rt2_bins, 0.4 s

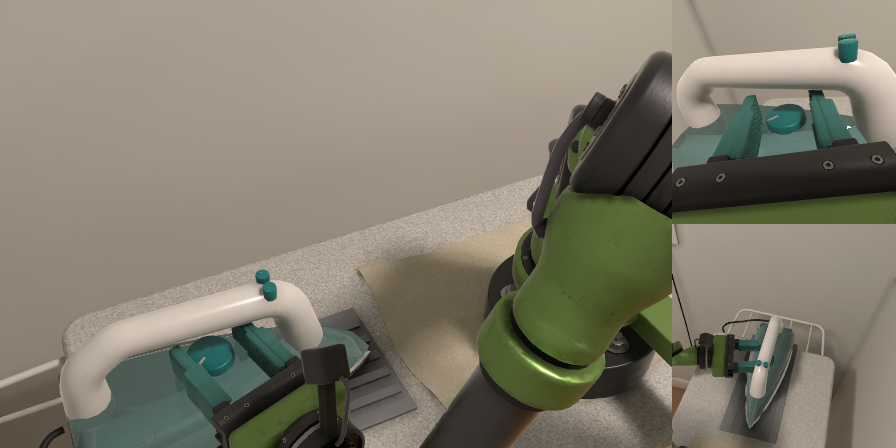R 352 -43 982, 27 -96 -2, -96 -27 0, 49. Camera 433 380 1477, -32 -69 -65, -91 42 0

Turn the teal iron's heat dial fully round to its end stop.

0 127 128 128 123 127 173 153
